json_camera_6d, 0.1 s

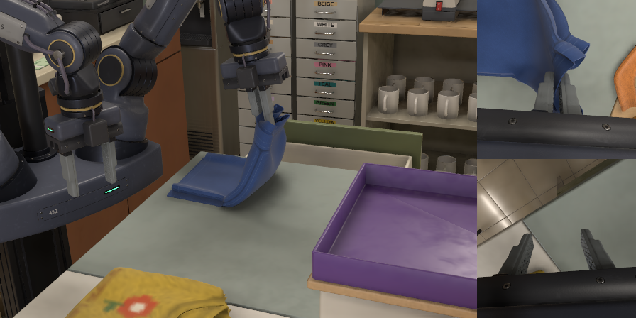R -238 37 1120, 4 92 40, 74 -30 60, 59. L 49 -69 1264, 21 92 33, 90 -5 -43, 7. Base. Camera 760, -4 -92 -40
{"right": {"position": [-0.238, 0.037, 1.120], "rotation": [-0.671, -0.271, 0.690, 0.740, -0.298, 0.602], "gripper": 0.059}, "left": {"position": [0.049, -0.069, 1.264], "rotation": [0.385, -0.384, 0.839, 0.899, -0.049, -0.434], "gripper": 0.007}, "base": [0.000, 0.000, 0.000]}

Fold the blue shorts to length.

{"right": {"position": [-0.238, 0.037, 1.119], "rotation": [-0.671, -0.270, 0.690, 0.740, -0.298, 0.602], "gripper": 0.059}, "left": {"position": [0.025, -0.078, 1.269], "rotation": [0.385, -0.380, 0.841, 0.886, -0.102, -0.452], "gripper": 0.004}, "base": [0.000, 0.000, 0.000]}
